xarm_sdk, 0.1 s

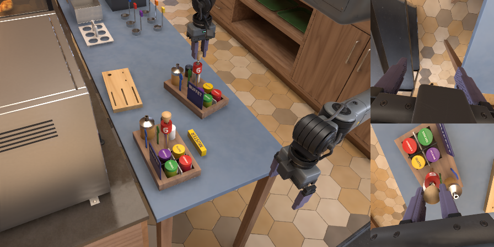R 230 -319 203, 0 0 -100, 100 5 0, 28. L 255 298 179, 0 0 -100, 0 -100 0, 94. Base. Camera 698 591 851, -30 -64 -71, -92 38 5
right.set_servo_cartesian([230.5, -319.3, 203.4, 179.8, -0.1, 92.7])
right.set_gripper_position(258)
left.set_servo_cartesian([254.6, 298.2, 178.9, -180.0, 0.0, 0.0])
left.set_gripper_position(850)
base.move(0.0, 0.0, 0.0)

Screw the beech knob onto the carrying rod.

right.set_servo_cartesian([230.5, -319.2, 201.4, 180.2, 0.2, 92.7])
right.set_gripper_position(1)
base.move(0.0, 0.1, 0.0)
